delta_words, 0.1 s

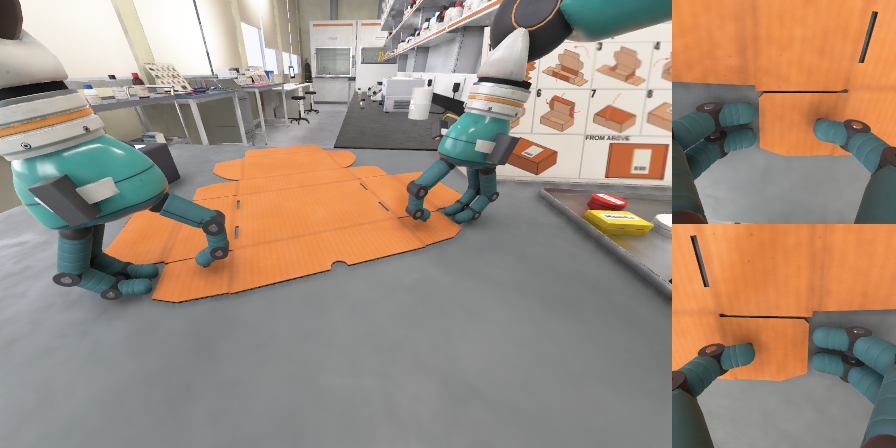R 156 188 287, -17 98 -5, 93 18 32, 44, tips 0 -31 129, 12 30 130, -12 30 130. L -176 188 176, 16 98 7, 93 -18 31, 45, tips 0 32 130, 12 -30 131, -12 -30 130. Base. Head 0 34. Camera 193, 0 56 83, 100 0 0

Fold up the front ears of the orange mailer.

R left 1 down 3 near 1 tipright 1 open 2t500499500i500502501m500503502 L right 2 down 2 away 1 tipleft 1 open 2t500500500i500498501m500497502 E501500
